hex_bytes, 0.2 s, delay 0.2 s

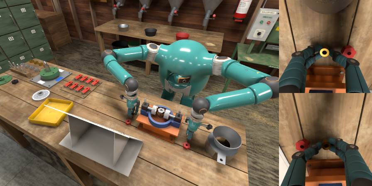R -45 702 607, -1 100 1, 44 -1 90, 14, tips 0 -16 145, 12 15 147, -12 16 146. L 268 702 452, 0 100 0, -44 0 -90, 14, tips 0 16 145, 12 -16 146, -12 -15 146. Base. Camera 726, 0 66 76, 100 1 0

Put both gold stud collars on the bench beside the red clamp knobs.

800800800800800800FEF80079C831800840820800855824800800800800800800FFF80085D8298007B381D8007BF81B800800800
